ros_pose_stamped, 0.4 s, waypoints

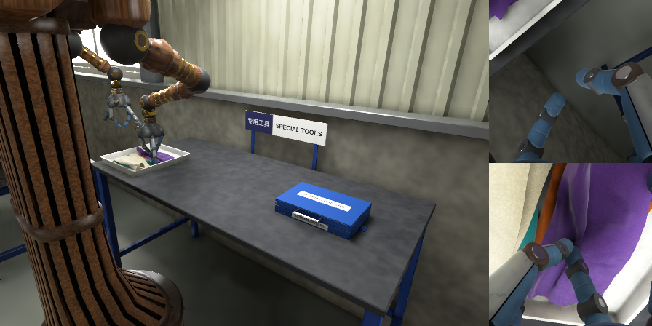R 458 327 32, 0 -1 -100, 89 -45 1, 0, tips 0 -9 181, 116 0 177, -1 3 181, -115 0 177. L 430 595 159, 0 0 -100, -97 -23 0, 27, tips 0 23 179, 145 0 158, 0 -23 178, -146 0 157. Base. Camera -353 -1090 579, 69 63 -36, 68 -74 1
right_pose: {position: {x: 0.4580, y: 0.3266, z: 0.0322}, orientation: {x: 0.853, y: 0.522, z: 0.000, w: 0.003}}
right_gripper: {position: 0.0000}
right_thumb: {thumb_x: 0.0000, thumb_y: -0.0086, thumb_z: 0.1809}
right_index: {index_x: 0.1157, index_y: -0.0002, index_z: 0.1770}
right_middle: {middle_x: -0.0006, middle_y: 0.0034, middle_z: 0.1807}
right_ring: {ring_x: -0.1150, ring_y: 0.0000, ring_z: 0.1771}
left_pose: {position: {x: 0.4297, y: 0.5949, z: 0.1593}, orientation: {x: -0.784, y: 0.620, z: -0.002, w: 0.000}}
left_gripper: {position: 0.0267}
left_thumb: {thumb_x: 0.0000, thumb_y: 0.0232, thumb_z: 0.1788}
left_index: {index_x: 0.1455, index_y: -0.0001, index_z: 0.1577}
left_middle: {middle_x: -0.0001, middle_y: -0.0231, middle_z: 0.1785}
left_ring: {ring_x: -0.1462, ring_y: 0.0000, ring_z: 0.1574}
base: {forward: 0.0000, left: 0.0000, turn_left: 0.000}

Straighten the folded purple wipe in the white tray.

right_pose: {position: {x: 0.4492, y: 0.3259, z: 0.0339}, orientation: {x: 0.865, y: 0.501, z: 0.000, w: 0.000}}
right_thumb: {thumb_x: 0.0000, thumb_y: 0.0234, thumb_z: 0.1585}
right_index: {index_x: 0.1152, index_y: -0.0002, index_z: 0.1772}
right_middle: {middle_x: -0.0004, middle_y: -0.0393, middle_z: 0.1482}
right_ring: {ring_x: -0.1158, ring_y: 0.0000, ring_z: 0.1770}
left_pose: {position: {x: 0.4297, y: 0.5955, z: 0.1589}, orientation: {x: -0.784, y: 0.620, z: -0.002, w: 0.000}}
left_gripper: {position: 0.0263}
left_index: {index_x: 0.1452, index_y: -0.0002, index_z: 0.1579}
left_middle: {middle_x: -0.0001, middle_y: -0.0238, middle_z: 0.1780}
left_ring: {ring_x: -0.1462, ring_y: 0.0000, ring_z: 0.1576}
base: {forward: 0.0000, left: 0.0002, turn_left: 0.000}
